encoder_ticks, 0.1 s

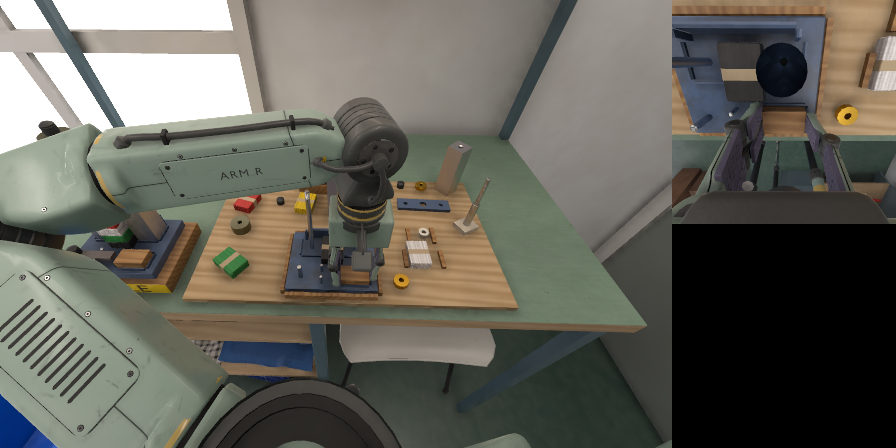R joints -48 110 66 138 -121 -90 -75, 479 -135 54, 1 0 -100, -33 -94 0, 49. Torso joints 605. Base. Head -17 47. Camera 232 -24 455, 65 -20 -73, -30 -95 0
1502,3301,2800,3616,677,1023,1195,49,605,0,0,2048,1850,2580

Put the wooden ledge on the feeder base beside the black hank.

1504,3302,2802,3616,678,1025,1193,64,605,0,0,2048,1850,2580
